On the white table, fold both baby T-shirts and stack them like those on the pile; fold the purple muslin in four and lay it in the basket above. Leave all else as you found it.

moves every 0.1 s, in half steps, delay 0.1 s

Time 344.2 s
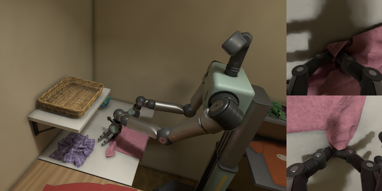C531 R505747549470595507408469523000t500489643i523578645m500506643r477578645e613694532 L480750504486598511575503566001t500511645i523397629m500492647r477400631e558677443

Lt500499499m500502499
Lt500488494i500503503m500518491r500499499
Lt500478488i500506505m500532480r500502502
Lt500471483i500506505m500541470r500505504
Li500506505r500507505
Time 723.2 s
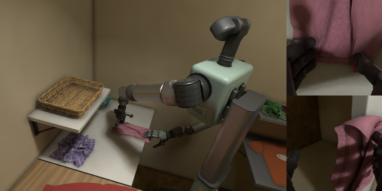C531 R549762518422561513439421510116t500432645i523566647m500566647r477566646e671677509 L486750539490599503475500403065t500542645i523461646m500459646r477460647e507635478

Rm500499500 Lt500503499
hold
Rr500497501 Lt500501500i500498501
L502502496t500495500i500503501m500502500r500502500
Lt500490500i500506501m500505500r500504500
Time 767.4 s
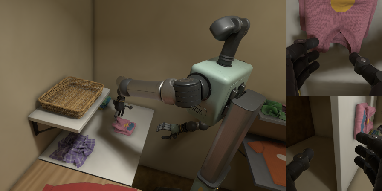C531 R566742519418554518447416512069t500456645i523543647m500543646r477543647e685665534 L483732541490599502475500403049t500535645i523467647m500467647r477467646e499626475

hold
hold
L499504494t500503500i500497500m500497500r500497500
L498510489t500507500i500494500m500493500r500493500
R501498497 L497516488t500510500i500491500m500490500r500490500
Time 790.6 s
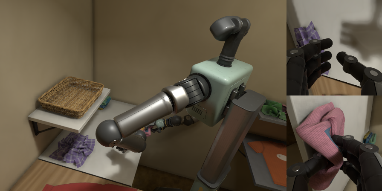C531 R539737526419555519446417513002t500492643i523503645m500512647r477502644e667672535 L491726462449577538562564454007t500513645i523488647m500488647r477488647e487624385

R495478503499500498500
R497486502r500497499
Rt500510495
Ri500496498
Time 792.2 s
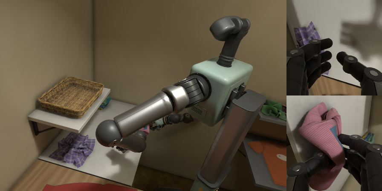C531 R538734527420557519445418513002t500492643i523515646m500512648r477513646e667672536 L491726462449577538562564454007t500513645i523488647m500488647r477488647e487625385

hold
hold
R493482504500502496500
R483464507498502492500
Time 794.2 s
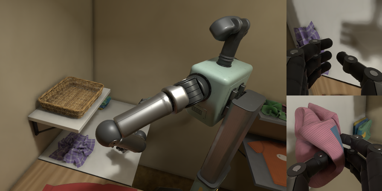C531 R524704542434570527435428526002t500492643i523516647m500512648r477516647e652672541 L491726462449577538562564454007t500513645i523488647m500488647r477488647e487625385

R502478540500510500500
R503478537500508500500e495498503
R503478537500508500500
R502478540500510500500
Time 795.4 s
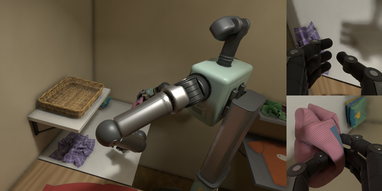C531 R524695559438570536439428534001t500492643i523516647m500512648r477516647e649672541 L491726462449577538562564454007t500513645i523488647m500488647r477488647e487624385

hold
hold
hold
hold
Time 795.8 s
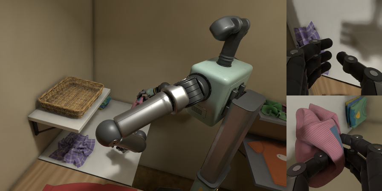C531 R524696559438570536439428534001t500492643i523516647m500512648r477516647e649672541 L491726462449577538562564454007t500513645i523488647m500488647r477488647e487624385

hold
hold
hold
hold
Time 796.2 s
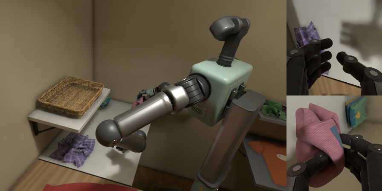C531 R524695559438570536439428534001t500492643i523516647m500512648r477516647e649672541 L491726462449577538562564454007t500513645i523488647m500488647r477488647e487624385

hold
hold
R496506486499496503500
R493516472501492506500
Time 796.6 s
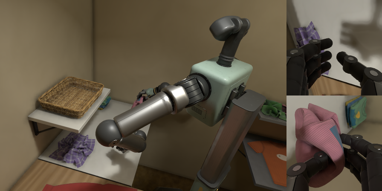C531 R524696559438569536439428534001t500492643i523516647m500512648r477516647e649672541 L491726462449577538562564454007t500513645i523488647m500488647r477488647e487624385

R492520466504490507500
R490520467504488507500
R487520466502488508500
R489520465502490508500
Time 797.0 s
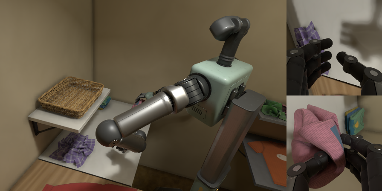C531 R521700551432566532441425528001t500492643i523516647m500512648r477516647e650671543 L491726462449577538562564454007t500513645i523488647m500488647r477488647e487624385

R490518467502490508500
R490520467502490508500
R489520465502490508500
R491520464504490507500
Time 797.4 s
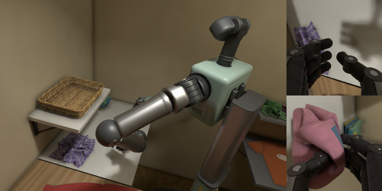C531 R517705544426561528443421522001t500493643i523516647m500512648r477516647e650671543 L491726462449577538562564454007t500513645i523488647m500488647r477488647e487624385

R496520470503492505500
R499522475501494506500
R503524477501494506500e501502497
R502524476501494506500
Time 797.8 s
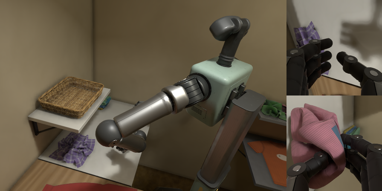C531 R516710538422557525445418517001t500493643i523516647m500512648r477516647e650672541 L491726462449577538562564454007t500513645i523488647m500488647r477488647e487624385

R501524478
R502524476500496504500
R502524476503494505500
R503526477
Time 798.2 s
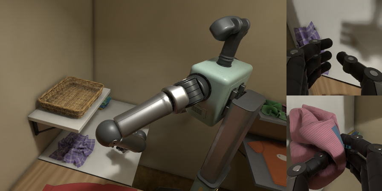C531 R516715533419555522448416515001t500493643i523516647m500512648r477516647e650673539 L491726462449577538562564454007t500513645i523488647m500488647r477488647e487625385

R512526484500498504500
R518526492500498504500
R522528494
R520526495502500503500
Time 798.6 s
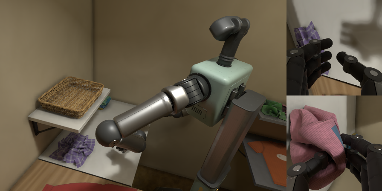C531 R517721530417552521449415513001t500493643i523516647m500512648r477516647e652674537 L491726462449577538562564454007t500513645i523488647m500488647r477488647e487625385

R520526495
R523528496499500503500
R525528495499500503500
R531530494
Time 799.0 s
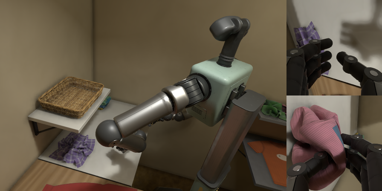C531 R521727529416550521451414513001t500493643i523516647m500512648r477516647e654675535 L491726462449577538562564454007t500513645i523488647m500488647r477488647e487625385

R533530493501500502500m500487495
R532528491e514498496
R530528492501500502500e512498497
R529526495
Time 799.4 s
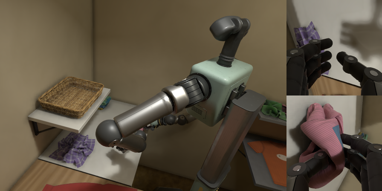C531 R528734527416549522452413512001t500493643i523516647m500512648r477516647e658675533 L491726462449577538562564454007t500513645i523488647m500488647r477488647e487624385

R519516496501500502500
R508506498
hold
hold
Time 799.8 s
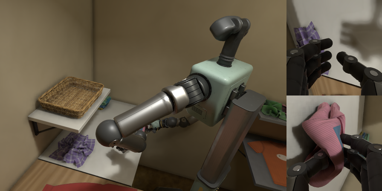C531 R531737526415549522453413512001t500493643i523516647m500512648r477516647e660675532 L491726462449577538562564454007t500513645i523488647m500488647r477488647e487624385

hold
R509502499
R515508498
R519512496
R517512497498500501500
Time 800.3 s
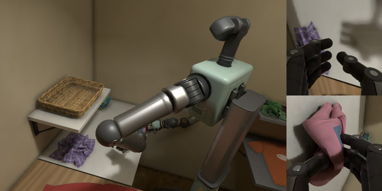C531 R532739526415549522453413512001t500493643i523516647m500512648r477516647e661675532 L491726462449577538562564454007t500513645i523488647m500488647r477488647e487624385

R517512497
R515510498
R516510495
R516512495
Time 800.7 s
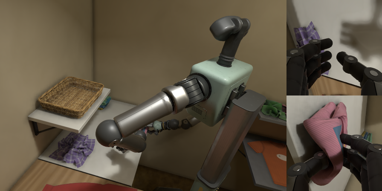C531 R535741525415549521453413512001t500493643i523516647m500512648r477516647e662674531 L491726462449577538562564454007t500513645i523488647m500488647r477488647e487624385

R518512494
R519512496
R517512497
R516512495
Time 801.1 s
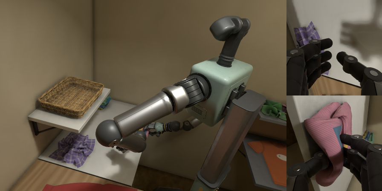C531 R538744525415549522453413512001t500493643i523516647m500512648r477516647e664674530 L491726462449577538562564454007t500513645i523488647m500488647r477488647e487624385

R516512495
R519514496
R516512495
R516512495501500502500
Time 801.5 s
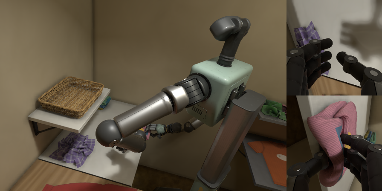C531 R542747524415549522453413512001t500493643i523516647m500512648r477516647e665674529 L491726462449577538562564454007t500513645i523488647m500488647r477488647e487624385

R514512496
R512512497501500502500
R508506498499500503500
hold
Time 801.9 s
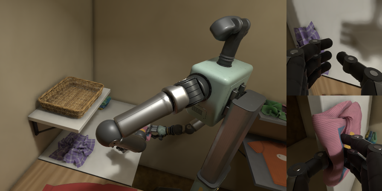C531 R544750523415547522454412512001t500493643i523516647m500512648r477516647e666675528 L491726462449577538562564454007t500513645i523488647m500488647r477488647e487624385

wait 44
Rt500490503i500498500m500502499r500498500
R504502500t500485503i500501500m500507498r500501500
Rt500479503i500505500m500511498r500505500
Rt500477502i500509500m500513499r500509500
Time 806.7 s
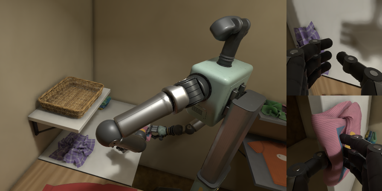C531 R544750523414547522455412512007t500490643i523516647m500514647r477516647e666675528 L491726462449577538562564454007t500513645i523488647m500488647r477488647e487624385

R502498499t500486500i500511500m500512500r500512500
R504498500t500490500i500512500m500510501r500512500
R506498499t500492500i500512500m500510501r500511500
Rt500492500i500510500m500509500r500509500
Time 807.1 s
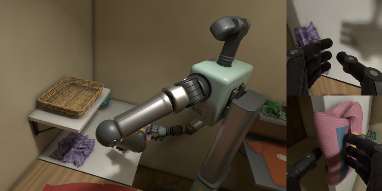C531 R544750523415547522454412512041t500469645i523527647m500528646r477528647e666675528 L491726462449577538562564454007t500513645i523488647m500488647r477488647e487624385

R503500498
R504500500
R504500500
R506498499
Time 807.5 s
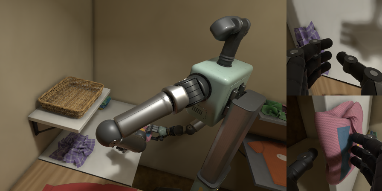C531 R545751523414547522455412512056t500462645i523536647m500537647r477536647e667675528 L491726462449577538562564454007t500513645i523488647m500488647r477488647e487624385

R520498495
R534496492502500499500
R541496490
R538496490e522490506
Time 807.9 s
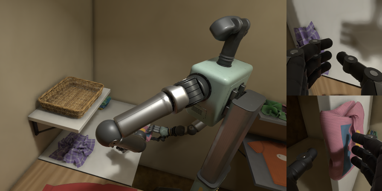C531 R549750522415547522454412512058t500462645i523537647m500537646r477536647e670674528 L491726462449577538562564454007t500513645i523488647m500488647r477488647e487624385

R538496490
R537494492500500500500
R538496490499500498500
R536498491
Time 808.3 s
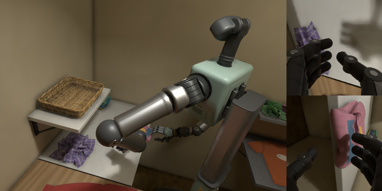C531 R557750520415548522454412512058t500462645i523537647m500537646r477536647e675672528 L491726462449577538562564454007t500513645i523488647m500488647r477488647e487624385

R522498494
R511498498
hold
hold
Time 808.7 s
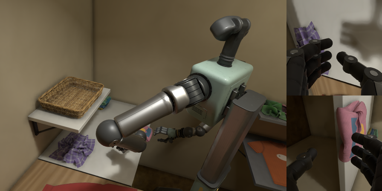C531 R561749518415548522453412512058t500462645i523537647m500537646r477536647e678670528 L491726462449577538562564454007t500513645i523488647m500488647r477488647e487624385

hold
hold
hold
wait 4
R502500499538480490500
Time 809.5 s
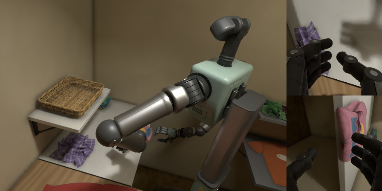C531 R561749519415548522453412512058t500462645i523537647m500537646r477536647e678670528 L491726462449577538562564454007t500513645i523488647m500488647r477488647e487624385

R502500499574458480500
R501498502586450478500
R502498503588448477500
R503498501588448477500e475498533
